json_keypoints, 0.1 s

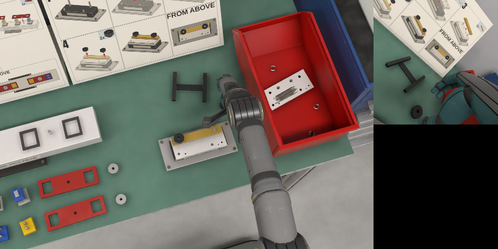R 561 -77 79, -1 0 -100, 98 -17 -1, 46, tips 12 10 104, 20 68 106, 5 69 106. Base. Camera 172 149 1264, 28 -9 -95, -29 -96 1
{"arm": {"points": [561.6, -77.1, 198.8, 528.4, -71.0, 79.1, 593.3, -82.4, 78.6], "thumb": [12.4, 10.0, 104.4], "index": [20.0, 68.5, 105.6], "middle": [5.2, 68.6, 105.6]}, "base": [0.0, 0.0, 0.000]}

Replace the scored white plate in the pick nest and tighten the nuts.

{"arm": {"points": [565.9, -85.8, 168.9, 532.7, -80.1, 49.0, 598.0, -91.3, 48.7], "thumb": [12.5, 9.7, 104.4], "index": [19.9, 68.7, 105.6], "middle": [5.1, 68.7, 105.6]}, "base": [-0.1, 0.1, 0.000]}
